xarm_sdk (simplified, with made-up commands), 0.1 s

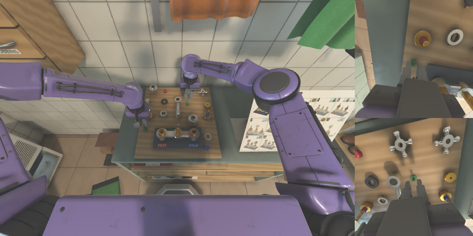R 616 -60 71, -1 0 -100, 0 -100 0, 18. L 452 168 64, 0 0 -100, 0 -100 0, 18. Base. Head 0 57. Camera 121 1 629, 54 0 -84, 0 -100 0
right.set_servo_cartesian([615.6, -60.5, 71.2, 179.9, 0.6, 0.0])
right.set_gripper_position(161)
left.set_servo_cartesian([452.3, 167.8, 63.7, 179.9, 0.2, 0.0])
left.set_gripper_position(160)
base.move(0.0, 0.0, 0.0)
head.move(0.0, 57.3)

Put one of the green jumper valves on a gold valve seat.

right.set_servo_cartesian([618.9, -58.8, 64.2, 180.1, -0.1, -0.1])
left.set_servo_cartesian([452.0, 167.2, 64.1, 179.9, 0.1, 0.0])
base.move(0.1, 0.0, 0.0)
